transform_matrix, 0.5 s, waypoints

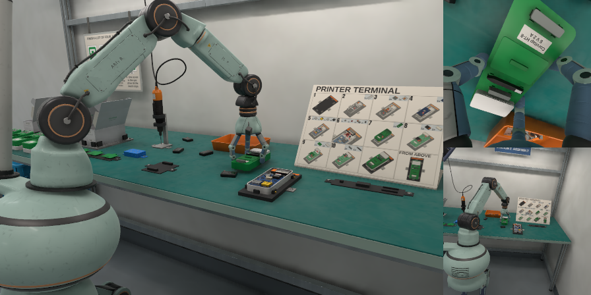R 477 -247 829, 0 0 -100, 0 100 0, 85, tips 0 -50 148, 41 30 147, -41 29 147. Base. Camera -538 -808 1172, 81 54 -25, 54 -84 -4
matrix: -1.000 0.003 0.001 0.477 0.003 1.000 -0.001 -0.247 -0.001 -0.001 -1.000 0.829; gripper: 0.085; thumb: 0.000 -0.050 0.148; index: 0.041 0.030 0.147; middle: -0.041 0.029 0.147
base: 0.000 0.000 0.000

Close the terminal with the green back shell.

matrix: -1.000 0.003 0.002 0.475 0.003 1.000 -0.001 -0.250 -0.002 -0.001 -1.000 0.883; gripper: 0.070; thumb: 0.000 -0.016 0.140; index: 0.027 0.011 0.144; middle: -0.028 0.011 0.144
